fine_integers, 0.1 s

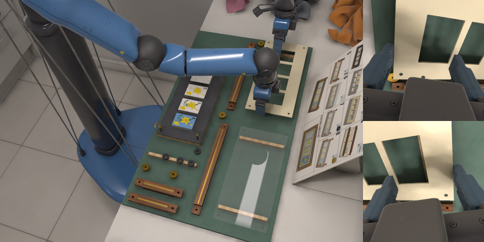R 614 -13 60, 0 20 -98, 0 -98 -20, 86. L 614 227 61, 0 -19 -98, 0 -98 19, 86. Base. Camera 725 -796 1074, -28 51 -82, 94 33 -11
61407,-1338,5955,-29389,-19,51,8577,61405,22680,6073,29464,66,14,8567,0,0,0

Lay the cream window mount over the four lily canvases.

58768,-2714,8613,-29322,-21,54,8500,58744,20822,8628,29386,49,-8,8490,3,15,1
